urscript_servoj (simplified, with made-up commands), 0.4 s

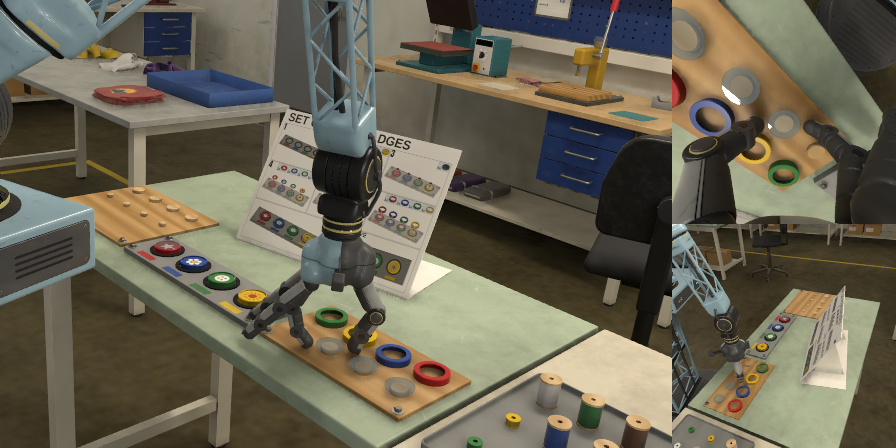R joints 50 43 19 123 -42 20 -111, 499 -290 24, 0 0 -100, -43 90 0, 53, tips 0 -39 176, 30 124 157, 0 37 178, -30 125 157. Torso joints 606. Camera -482 -787 615, 83 43 -34, 49 -87 9
servoj([0.8743, 0.7569, 0.3379, 2.1513, -0.7304, 0.3467, -1.9396])
rq_move(167)
set_thumb([0.000, -0.039, 0.176])
set_index([0.030, 0.124, 0.157])
set_middle([0.000, 0.037, 0.178])
set_ring([-0.030, 0.125, 0.157])
set_torso([0.606])

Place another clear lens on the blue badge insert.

servoj([0.8724, 0.7584, 0.3360, 2.1506, -0.7316, 0.3456, -1.9381])
rq_move(182)
set_thumb([0.000, -0.034, 0.176])
set_middle([0.000, 0.033, 0.178])
